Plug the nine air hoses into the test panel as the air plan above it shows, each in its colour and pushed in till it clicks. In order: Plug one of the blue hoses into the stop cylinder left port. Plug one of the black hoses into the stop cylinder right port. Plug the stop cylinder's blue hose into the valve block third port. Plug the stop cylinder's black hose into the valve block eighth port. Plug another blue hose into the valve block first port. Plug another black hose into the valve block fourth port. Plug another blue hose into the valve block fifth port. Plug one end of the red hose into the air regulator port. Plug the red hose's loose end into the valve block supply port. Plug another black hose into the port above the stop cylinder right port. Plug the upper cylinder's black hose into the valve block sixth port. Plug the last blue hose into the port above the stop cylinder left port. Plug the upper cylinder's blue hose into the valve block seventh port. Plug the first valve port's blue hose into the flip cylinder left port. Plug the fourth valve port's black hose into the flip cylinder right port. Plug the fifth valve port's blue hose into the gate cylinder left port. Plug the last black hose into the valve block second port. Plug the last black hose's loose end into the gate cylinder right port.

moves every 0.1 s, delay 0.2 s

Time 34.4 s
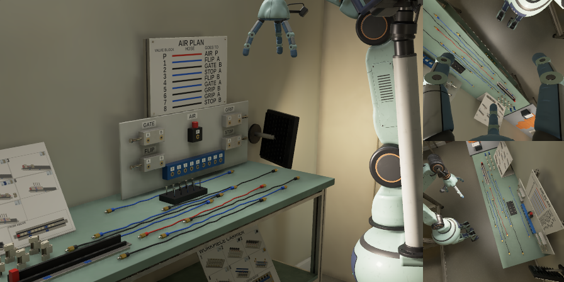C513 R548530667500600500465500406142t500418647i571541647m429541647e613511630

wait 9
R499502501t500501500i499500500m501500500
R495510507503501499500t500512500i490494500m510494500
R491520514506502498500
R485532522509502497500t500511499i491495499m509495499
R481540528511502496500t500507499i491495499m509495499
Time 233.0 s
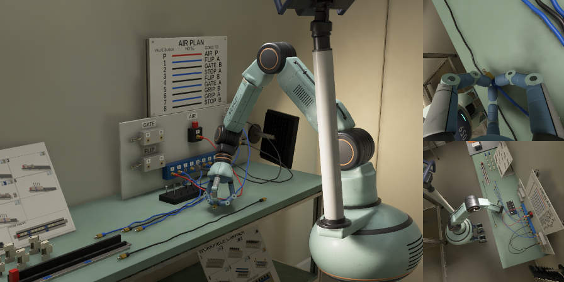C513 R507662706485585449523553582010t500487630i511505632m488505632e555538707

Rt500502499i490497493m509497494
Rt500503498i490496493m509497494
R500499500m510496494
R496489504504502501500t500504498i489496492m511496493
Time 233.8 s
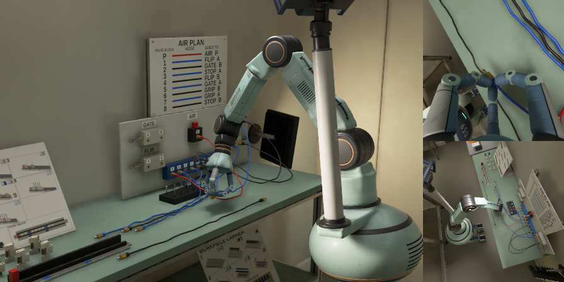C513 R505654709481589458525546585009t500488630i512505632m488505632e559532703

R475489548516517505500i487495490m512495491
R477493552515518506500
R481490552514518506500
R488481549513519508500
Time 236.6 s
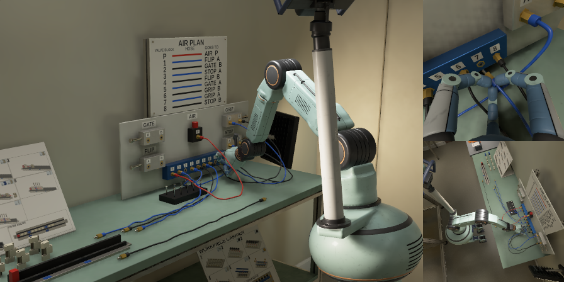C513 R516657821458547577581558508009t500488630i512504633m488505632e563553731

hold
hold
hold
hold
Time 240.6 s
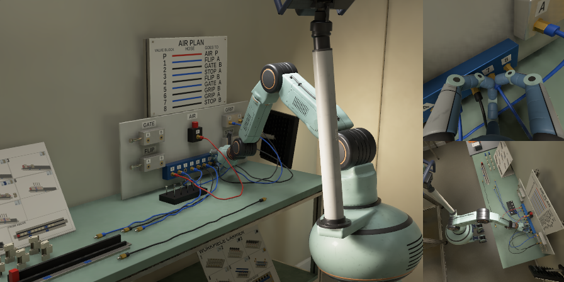C513 R509655824460544580578562506005t500494630i511505634m489504634e560556731

Rt500511491i474487476m525488477
R499499499t500507494i479490482m520491482
Rt500498499i491497492m508498492
R498498498t500489502i503504497m497504497
Rt500487503i506506498m494506498
Rt500486504i506506499m494507499
Rt500488504i505504500m494505501
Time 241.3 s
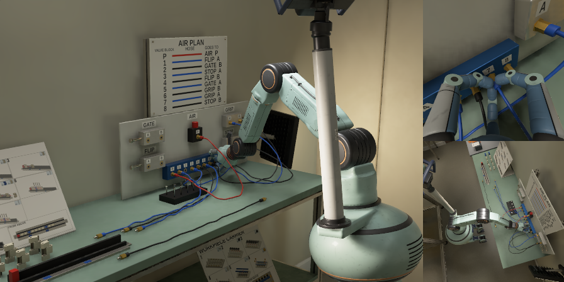C513 R509654824459544580578562505009t500490629i513506633m487505632e560556731

Rt500489504i502501501m496503501
R498500502
Rt500490504i499499500
R497499502
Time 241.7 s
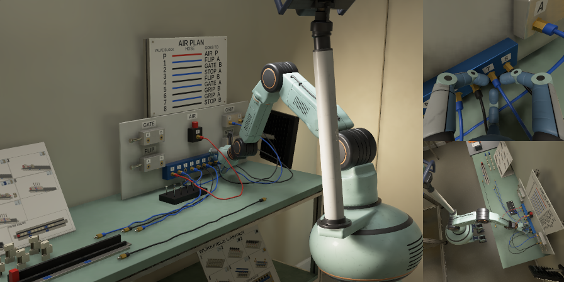C513 R510654823459544580578562506024t500482631i518510633m482511632e560556731

R499495497498501499500t500491504
R502490491497501497500m501499500
R509483481495500496500t500494503
R517478470492500495500t500503499
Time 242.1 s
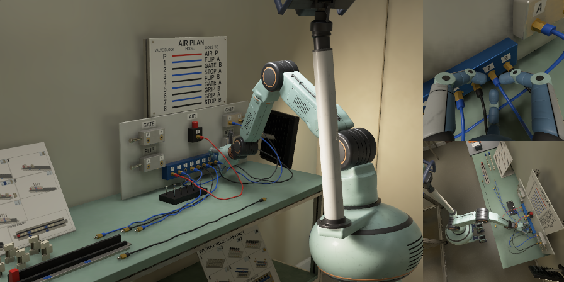C513 R510653822459545579578562505028t500476634i517510632m481512633e561555730

R523472461492500495500t500507498m501499500
R525472457492500495500m501499500
R527472456492500495500
R527471456493500495500
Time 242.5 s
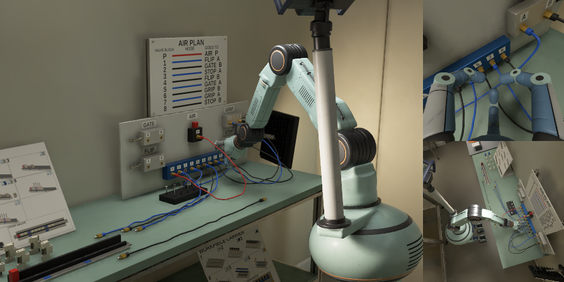C513 R518643808462555575582557500026t500478633i517510632m482511632e566540721

R526472455494499496500
R524472452494498497500
R518474450494497497500
R510476448493495498500
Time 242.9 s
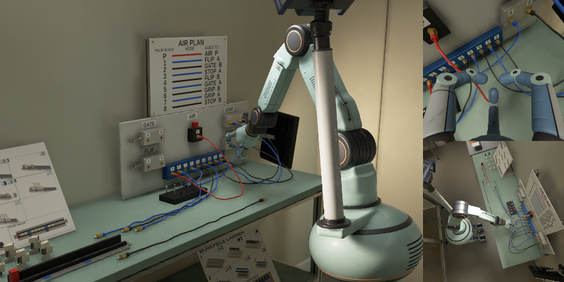C513 R529631788465564569585552496024t500480633i517510632m483510632e576524704

R500480446493492498500
R491485445494490498500
R481489446493488499500
R473493449493487499500
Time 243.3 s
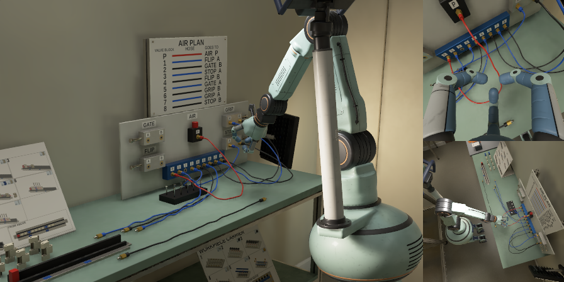C513 R532622765461570560587549499024t500480633i517510632m483510632e589513685

R466497451493485498500
R461499452493484498500
R457499452493484498500
R457499451493484499500
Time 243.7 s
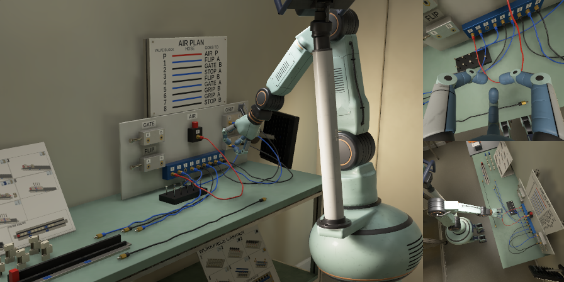C513 R520620744452576544587547512024t500480633i517510632m483510632e595511676

R456499450493484499500
R456499449493483498500
R456499450493483498500
R456499450493484498500
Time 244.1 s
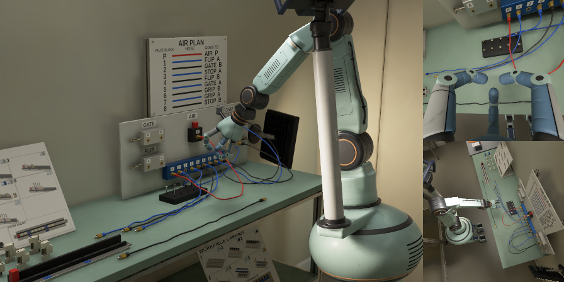C513 R502621723447581525584547528024t500480633i517510632m483510632e592511676

R456499450493484499500
R457499451494485499500
R457500451494485499500
R457501451494485499500
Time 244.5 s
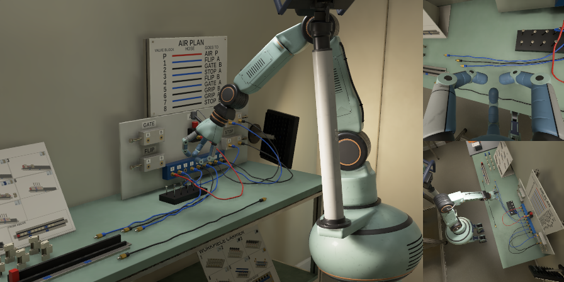C513 R484621702446584505577547542024t500480633i517510632m483510632e584513678

R456502451494485499500
R456504453494486499500
R455509456494487498500
R453515458494487498500
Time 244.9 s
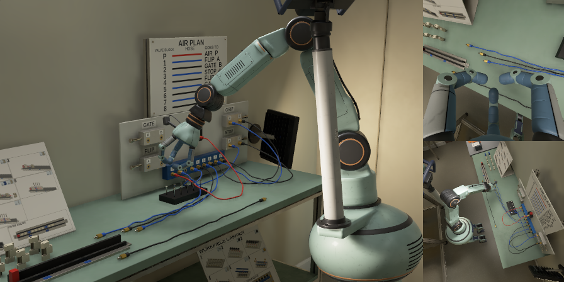C513 R466622681449585488569549554024t500480633i517510632m483510632e570518678

R452524465495489498500
R452532473495491498500
R454540482494492497500
R456546490494494497500
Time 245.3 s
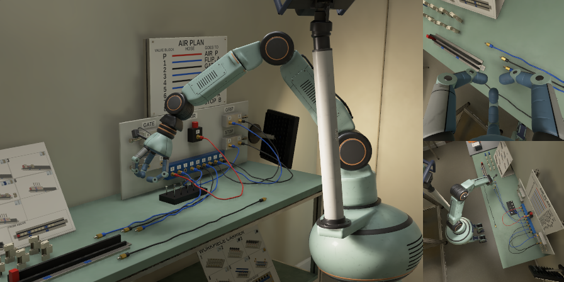C513 R447629665456586474561550561024t500480633i517510632m483510632e551529677

R461548494495495498500
R466545494496496499500
R476535494497497500500
R486524495498497500500
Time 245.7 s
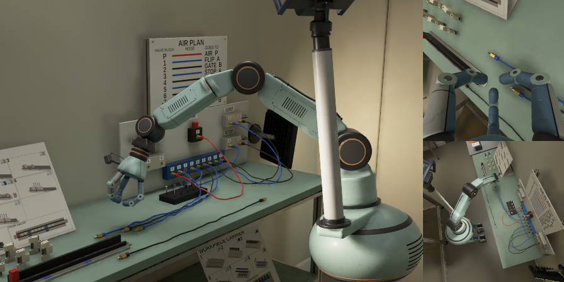C513 R429648660464586464558551563024t500480633i517510632m483510632e530551677

R494512497
hold
hold
R495509496499499500500
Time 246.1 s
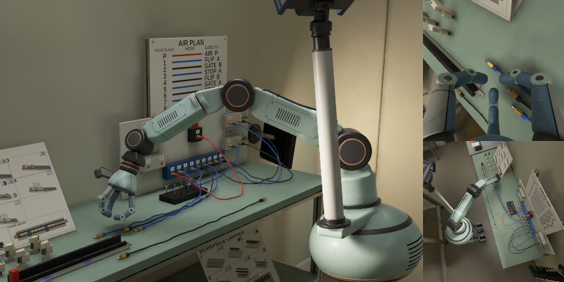C513 R424656658465585460556553564024t500480633i517510632m483510632e523564677

R489518491
R486526489500498500500
R487526489
R492521492
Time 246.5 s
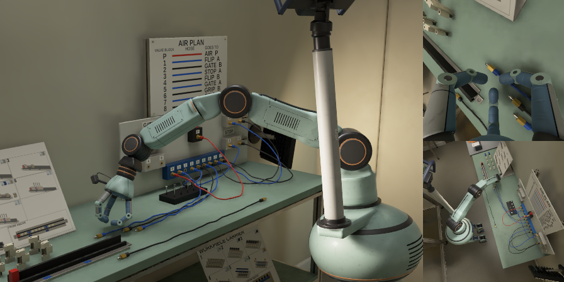C513 R421661656466585459555553564024t500480633i517510632m483510632e521569676

R496513495t500504500i496498500m504497500
R498506498
R500505499t500504500
Rt500504500i496499501m504498501
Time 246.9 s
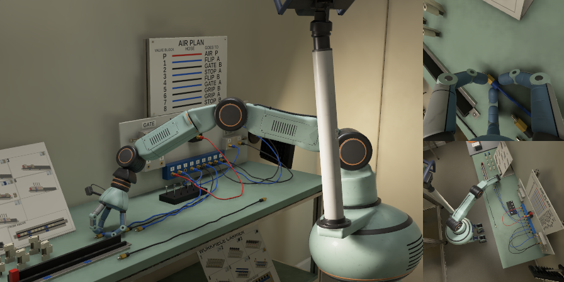C513 R418669653466585459554553565019t500482633i515508632m485508632e517578674

R500505499t500499500i496499501m504499501
R500506500t500499500i496498500m500501500
Rt500500499i499500499m502500499
R500501500t500505498i495499497m506499497
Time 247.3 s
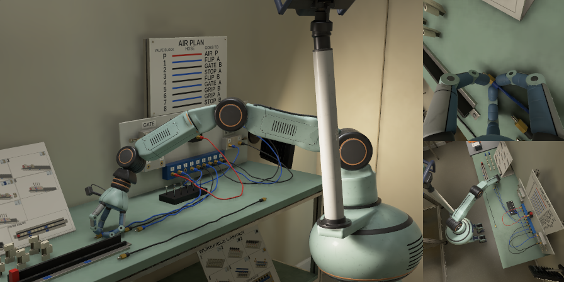C513 R418669653466585459554553565013t500483633i512506633m487506633e517579674

R501495500i496500497
R502487502t500504499
R503481504i494499497m506498497
R504480505i493498496m507498496
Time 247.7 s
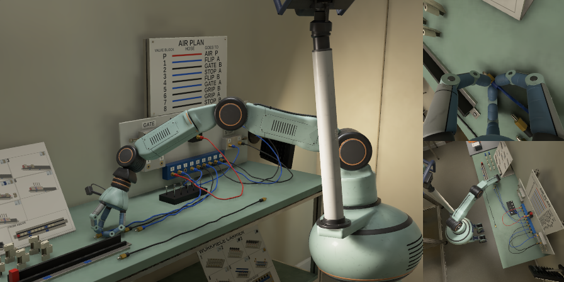C513 R418668653466585459554553565010t500487631i512505632m488505633e517578674

R503484504i492498495m508498495
R502491502t500501499i491498494m509497494
R501497501t500502499i490497494
R500499500i490497493m510497493
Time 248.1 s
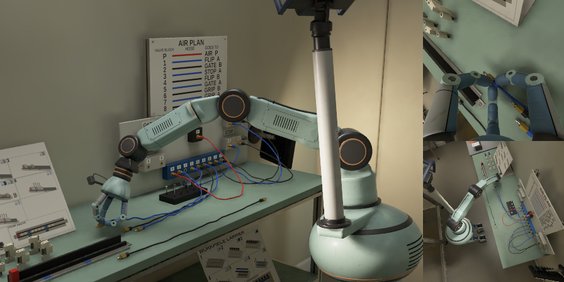C513 R419660655466585459554553565010t500487631i512505632m488505633e519572675

Rt500502499i489497492m511497492
Rt500502499i488496492m512496492
Rt500503499i487496491m513496491
Ri487496490
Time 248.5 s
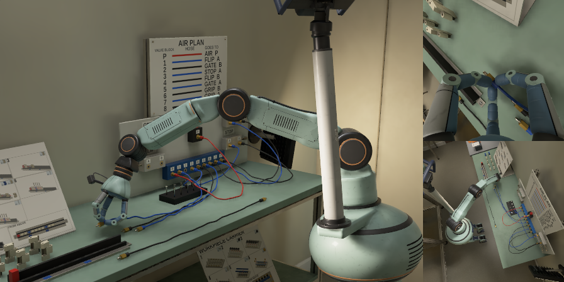C513 R420660655466585459554553565009t500488630i512505632m488505632e520571675

R502498504500503500500i486496490m514496490
R504496510500508500500i485496489m515496489
R506492516500514501500
R508490520501519501500
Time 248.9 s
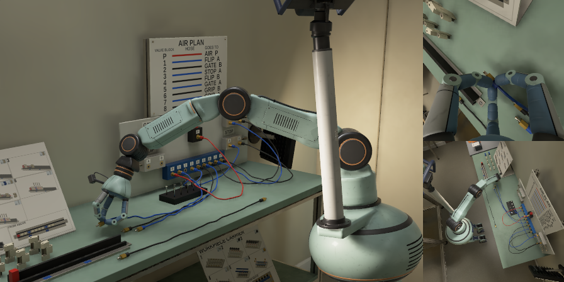C513 R420659656465585460557553563008t500489629i512505632m488505632e520570675

R510489524501522502500t500501500
R510489525501522503500
R510489526500522504500
R511489527500522504500t500501501
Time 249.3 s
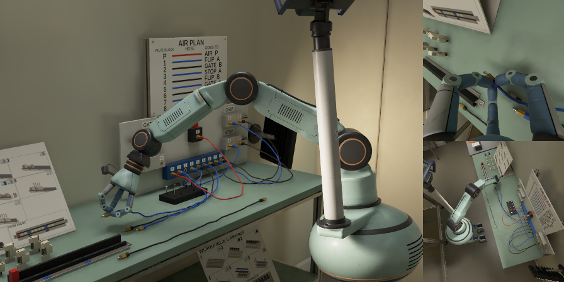C513 R423655665453584472571555545008t500489629i512505632m488505632e525559677

R513489529501521505500i484497488m516497489
R513489531501521506500
R515489535500521506500t500500501
R517489538500521506500m515497489
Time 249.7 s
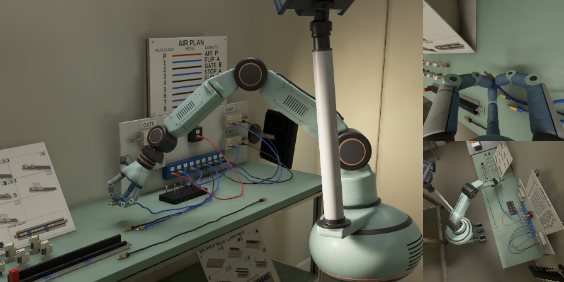C513 R428650678440580490577560521008t500490630i512505632m488505632e532548679

R521489545501521506500
R524490550501520506500
R526490554501519506500
R527491556501519506500m516497488
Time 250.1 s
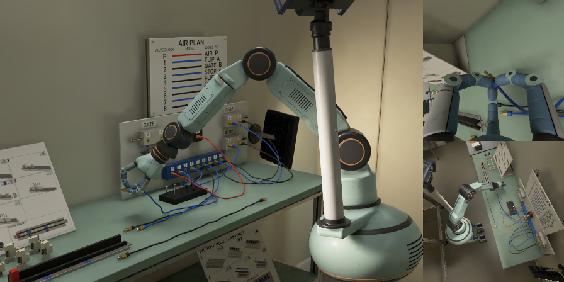C513 R435644696433573510574568497008t500489630i511505632m488505632e539541681

R527491556502518506500
R527491557503518507500t500499502i484497488
R527491557503519507500
R524493555502518507500
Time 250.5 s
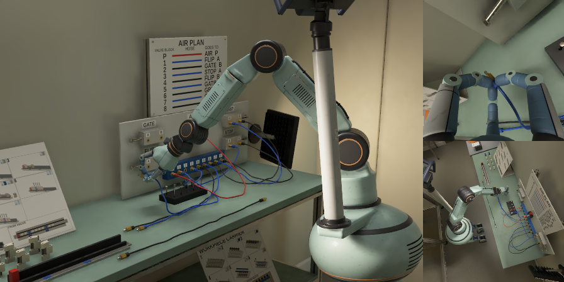C513 R447640721431566530563575479008t500489630i511505632m488505632e546535687

R515504546502515506500
R501520532502511504500
R492523520501507503500
R490514512501504502500
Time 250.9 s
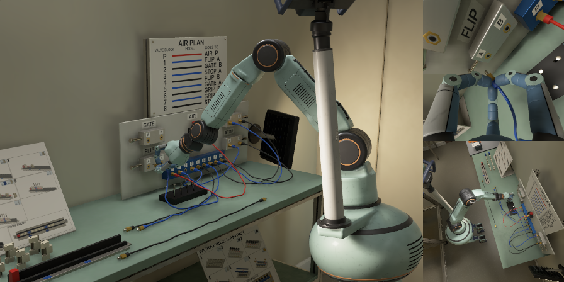C513 R455639743435559548549581467009t500489631i511505632m488505632e549535692

R494505506501502502500t500499501
Ri484497487
R499500500m517498488
hold
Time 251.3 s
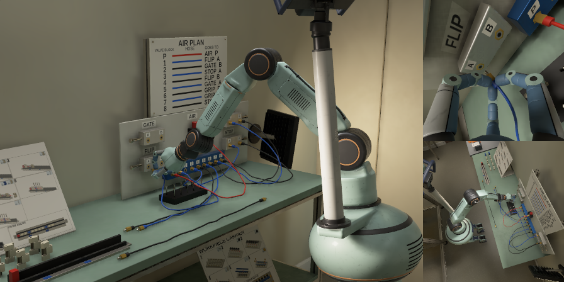C513 R452644748435556552544583466009t500488631i511505632m488505632e543542695

hold
hold
hold
R499498501
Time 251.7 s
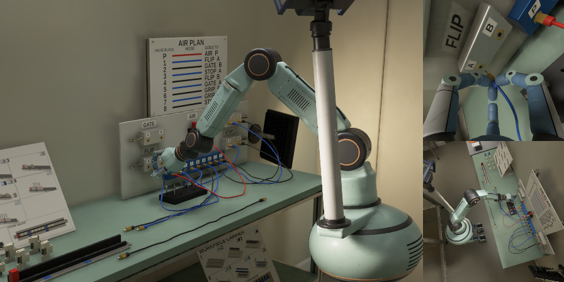C513 R452644748435556552544583466009t500488631i511505632m488505632e543542695

R498497502
R498497503
R497497503
R496499503
R495500504
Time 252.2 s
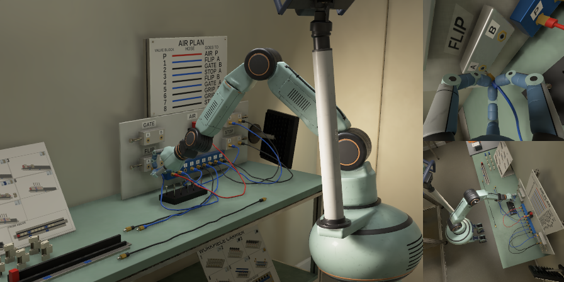C513 R451643748435556552544583466009t500488631i511505632m488505632e543542695

R495499504
R496498503
R497497503t500506495i488494491m513494491
R497496503
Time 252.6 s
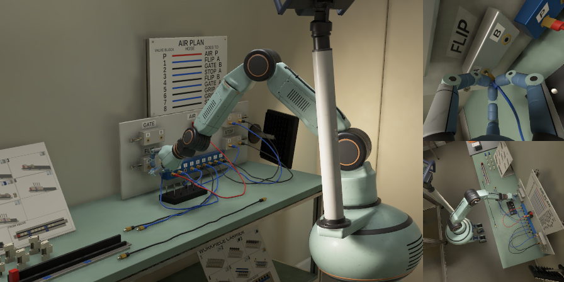C513 R449643750435556552544583466009t500488631i511506632m488505632e543543696

R497496503t500505496m512494491
R497497503t500501499i487494491m513494490
R497498502t500502499i488494492m513495491
hold
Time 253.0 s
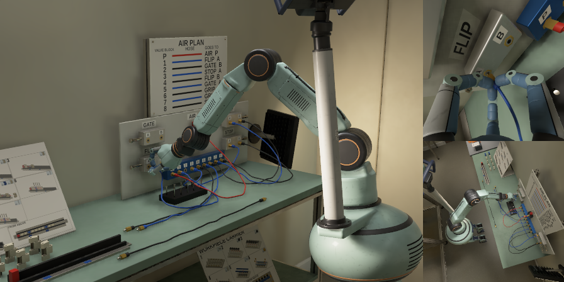C513 R448642750435556552545583466007t500491628i512505631m488504632e543543696

R498499502
hold
Rt500501500i487495492
hold
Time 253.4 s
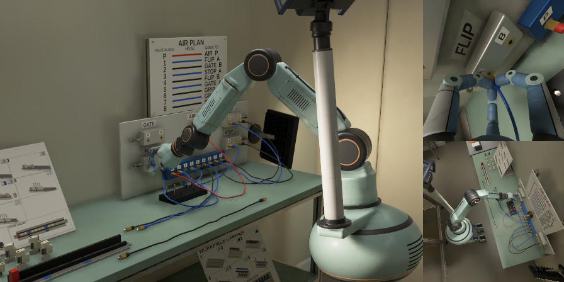C513 R448641750435556552545583466007t500491628i512505631m488504632e543543696

hold
hold
R497500503t500503498i485494489m515495489
R495500504t500507495i480491483m520492483
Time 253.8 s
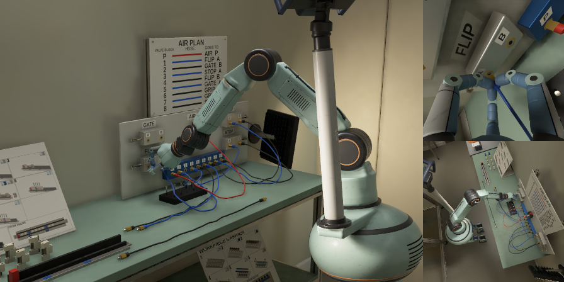C513 R448641751435556552545583466007t500491628i512505632m488504632e543543696

R492500506i479491482
R490499508m521491482
R489499510t500506497
R487499511
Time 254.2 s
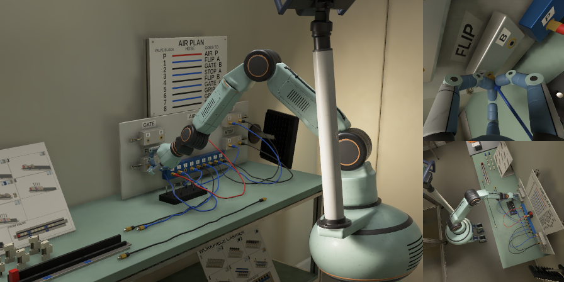C513 R447641751436556552545583466006t500492627i512505631m488505631e542543696

R488500510
R490501509
R495501505
R500501501
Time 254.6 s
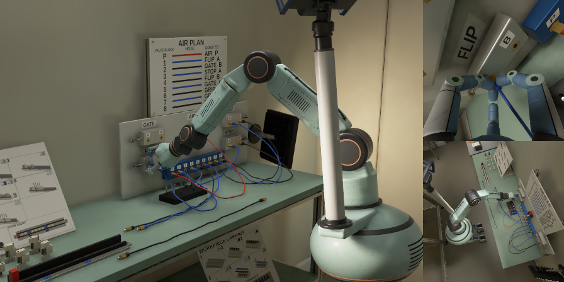C513 R446641752435556552544583466006t500494627i512507631m488506632e542545697

R500501500
hold
R499500501t500506495
hold
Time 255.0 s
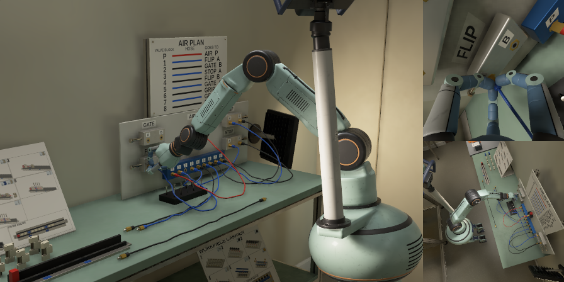C513 R446641752435555552544583466006t500493627i511506632m489505632e542544697

Rt500505496i484492487m516492487
Rt500502499i494497496m506497496
Rt500499500i501501500m499501500
Rt500497500i503502500m497502500
Rt500494500i504503500m496503500
Rt500489503i505504500m495504500
Rt500487505i503503500
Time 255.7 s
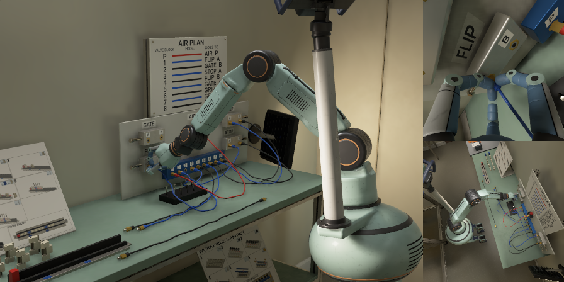C513 R446641752435556552544583466008t500492627i513506632m487505632e542544697

Rt500486507m498502501
Rt500489506
Rt500491505
R499500501500499499500t500491505m501501500
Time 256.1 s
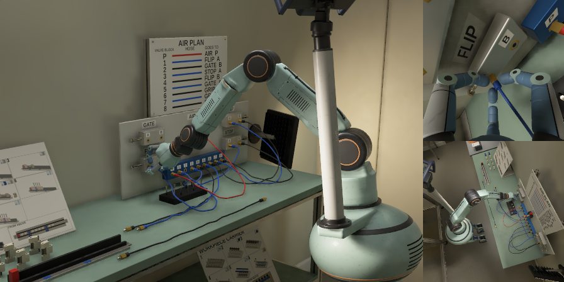C513 R447641752435555552544583466021t500483629i517509632m483509632e542544697

R502495499500498497500
R506490494499496495500t500493505i500500501
R512486483499492492500
R516484470499488490500t500504499
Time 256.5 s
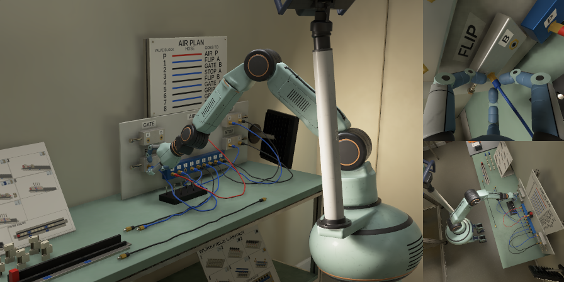C513 R447640751435556551546583467026t500477633i517510632m483510633e543542696

R514489458498485490500t500507497
R508496450497484490500
R503502446497482491500
R500506446498481491500
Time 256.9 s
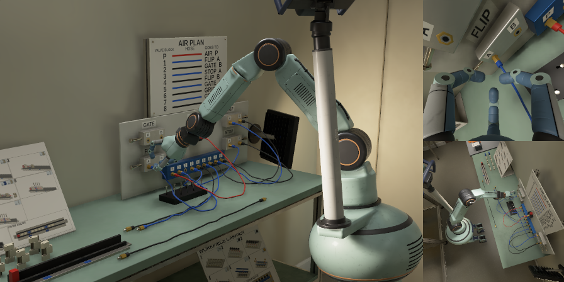C513 R453635739435565540560576475026t500477634i517510633m483510633e551533692

R497509447498482492500
R493510446497481492500
R491513443497479492500
R491515442497478493500
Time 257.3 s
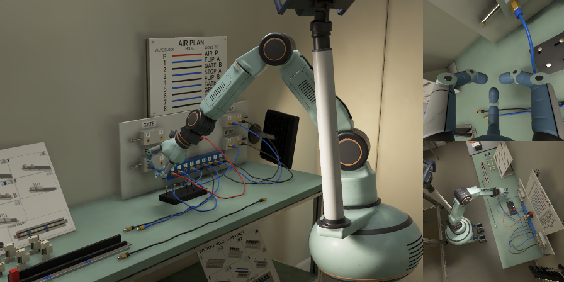C513 R453637716436574521574567491024t500480633i517510633m483510633e553530686

R491518441497478494500
R492520442496478494500
R492524448496479494500
R492527455496481495500
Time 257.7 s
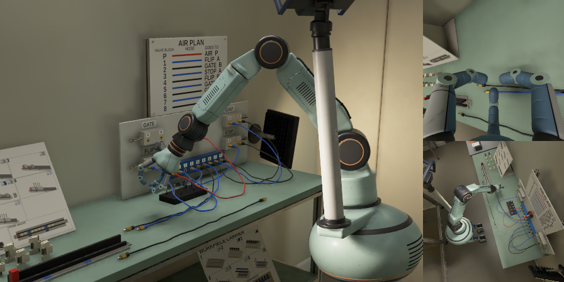C513 R450644690442581499580558513024t500480633i517510633m483510633e548533682

R492523472497488497500
R493516486498494498500
R495508496
R498503500500499500500
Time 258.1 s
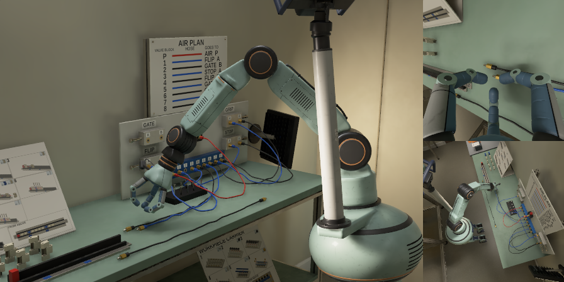C513 R447655671450585481579553531024t500480633i517510633m483510633e539540679

hold
hold
R496498498500495499500
R492497497500489498500
